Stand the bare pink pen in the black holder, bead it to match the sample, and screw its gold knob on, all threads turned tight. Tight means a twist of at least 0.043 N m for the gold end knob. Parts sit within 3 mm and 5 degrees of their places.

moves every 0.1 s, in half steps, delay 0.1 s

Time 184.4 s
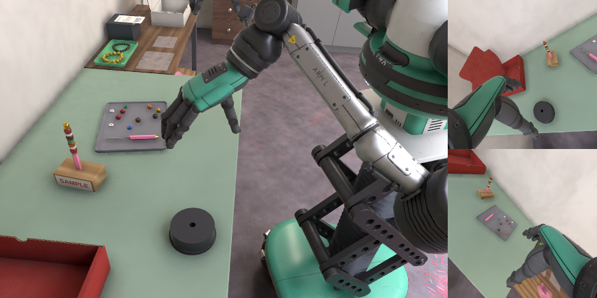C539 R499576496499600500402499479096t515488623i521606624m504606625r487607622l472604602e593532549 L496590373501600500598499522096t515512623i521394624m504394625r487393622l472396602e571576320

hold
B500500504
B500500514
B500500529
B500500544
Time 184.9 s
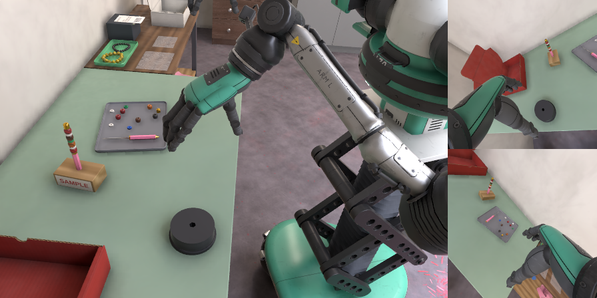C539 R497576493499600500403499476096t515488623i521606624m504606625r487607622l472604602e592532549 L497590370501600500597499524096t515512623i521394624m504394625r487393622l472396602e573576319

B500500557
B500500567
B500500574
B500500578
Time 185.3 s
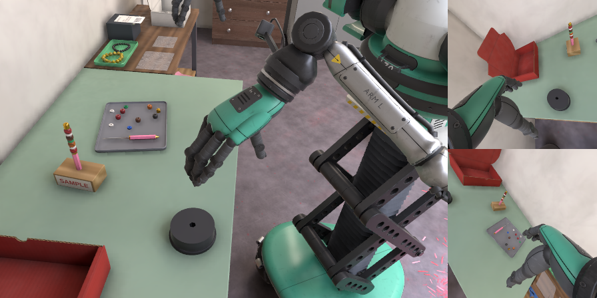C539 R488576472499600500408499461096t515488623i521606624m504606625r487607622l472604602e574532544 L508590351501600500592499540096t515512623i521394624m504394625r487393622l472396602e590576314

B500500579
B500500577
B500500571
B500500562
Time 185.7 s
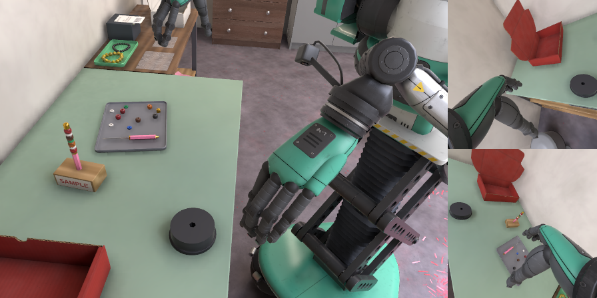C539 R482576443499600500419499442096t515488623i521606624m504606625r487607622l472604602e550532531 L527590329501600500581499558096t515512623i521394624m504394625r487393622l472396602e615576310

B500500550
B500500537
B500500522
hold
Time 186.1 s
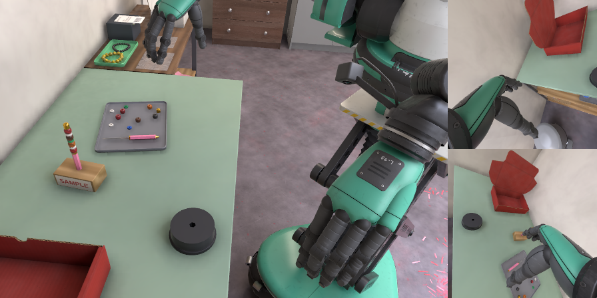C539 R481576426499600500427499432096t515488623i521606624m504606625r487607622l472604602e536532520 L541590318501600501573499569096t515512623i521394624m504394625r487393622l472396602e633576311

hold
hold
Rm500499500 B500500500
Ri498500500m500488501r500494501l500499500
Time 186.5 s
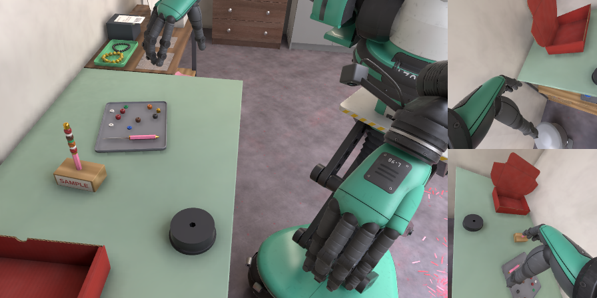C539 R481576425500600499427499431096t515488623i521606624m504606625r487607622l472604602e534532519 L542590318501600500572499569096t515512623i521394624m504394625r487393622l472396602e634576312

Ri496500500m500457488r500467498l502482507
Ri495500500m502443464r502439474l505451500
Rm502458455r502446453l507438474
Ri498500500m502482467r504472453l505458454
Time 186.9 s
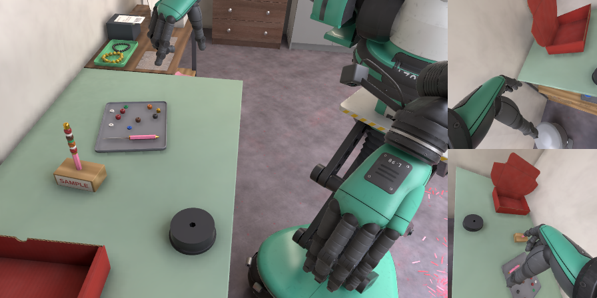C539 R481576425499600499427499431076t515488623i517605624m505552601r487554607l474566607e534532519 L542590318501600500572499569096t515512623i521394624m504394625r487393622l472396602e634576312

Rr502494474l503485462
Rm500498493r500499492l500501483
Rr500500495l501501494
Rm500500497l501501496
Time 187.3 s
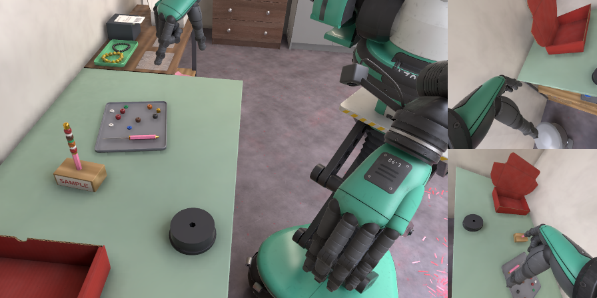C539 R481576425499600499427499431072t515488623i515606624m506543576r490540569l478539562e534532519 L542590318501600500572499569096t515512623i521394624m504394625r487393622l472396602e634576312

R493502504r500500498l501500498
R482506511501496496500r500500499l500500499
R468512520501494494500e486526501
R453518528500490490500e480538501
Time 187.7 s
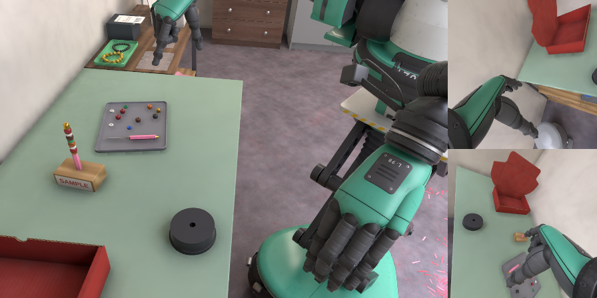C539 R479577426501600500428501430072t515488623i515606624m506544575r490540567l479539560e534532519 L542590318501600500572499569096t515512623i521394624m504394625r487393622l472396602e634576312

R443530535499486488500e475544498
R436544540501482485500e472548495
R434556541501478485500e467554490
R436570540499472486500e463560484
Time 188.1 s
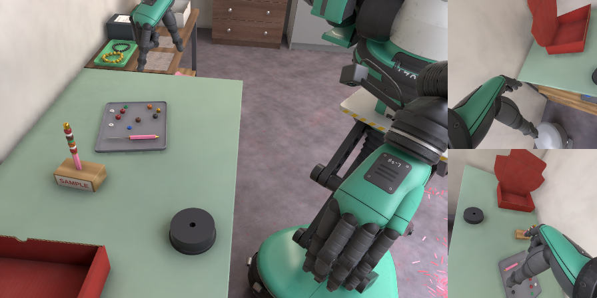C539 R468584433510599500436507423072t515488623i515606624m506544575r490540567l479539560e529541519 L542590318501600500572499569096t515512623i521394624m504394625r487393622l472396602e634576312

R439582536497466486500e459558477
R444592532495462487500e457552469
R449596527496458491500e456548461
R455596519495456495500e457548457
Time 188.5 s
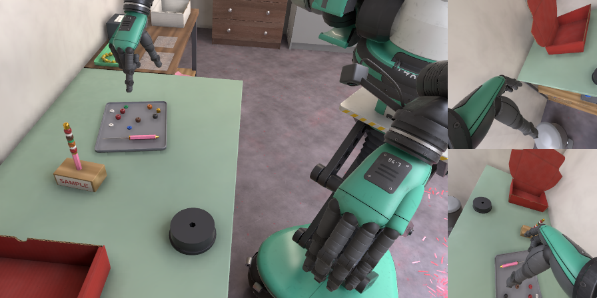C539 R456601440520598501457510410072t515488623i515606624m506544575r490540567l479539560e521552514 L542590318501600500572499569096t515512623i521394624m504394625r487393622l472396602e634576312

R460588514492456500500e458542455
R465578509491458504500e462532454
R469566508492460508500e466522453
R470554505494464510500e470518454
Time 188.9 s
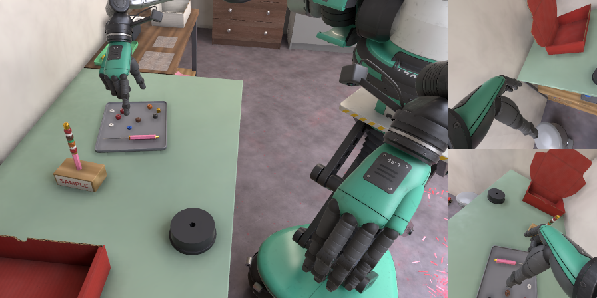C539 R448618443520598502486504401072t515488623i515606624m506544575r490540567l479539560e513561505 L542590318501600500572499569096t515512623i521394624m504394625r487393622l472396602e635575312

R474540504494470510500e475512459
R478530503495474512500e482510467
R482520502496480509500e487504472
R488512503499486506500e491502480
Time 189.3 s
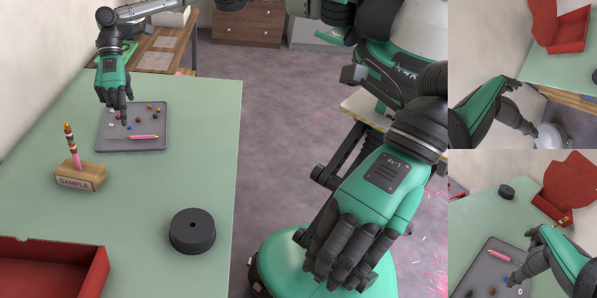C539 R442626443512599501507500400072t515488623i515606624m506544575r490540567l479539560e508563496 L542590318501600500572499569096t515512623i521394624m504394625r487393622l472396602e634575312

R492502500499494504500
R498502500
hold
hold
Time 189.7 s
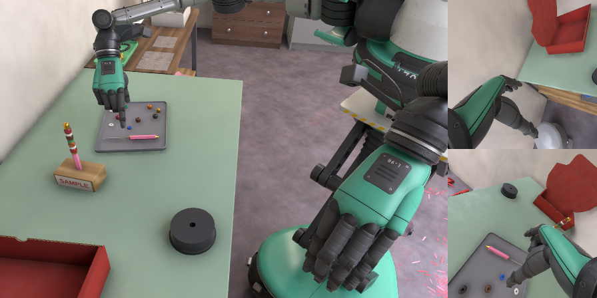C539 R441627443510599501511500401072t515488623i515606624m506544575r490540567l479539560e506564494 L542590318501600500572499569096t515512623i521394624m504394625r487393622l472396602e634576312

hold
R502508500t500505501i500496501 L502508508500506500500
R502516500t500510502i500490502 L505518519500512500500
R502522500t500511501i500489501 L508532533500518500500
R502522500t500511500i500487496 L510542543500524500500
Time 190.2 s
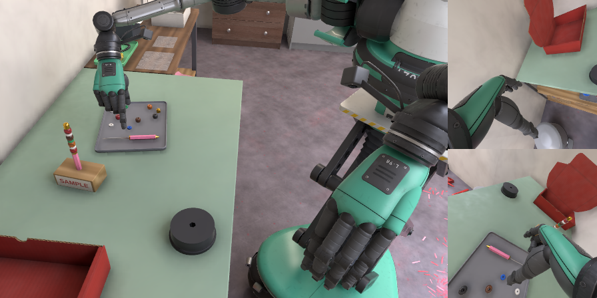C539 R441629443510599501511500401064t515493624i515600625m506544575r490540567l479539560e506564494 L542592319501600500575499566096t515512623i521394624m504394625r487393622l472396602e635576312

R502524500t500510494i500489491 L513554552500532500500
R502524500t500511488i500488484 L512558557500534502500
R501522498t501511483i501489486 L512558559500534502500
R501522498t501510487i501490492 L512558557500534500500
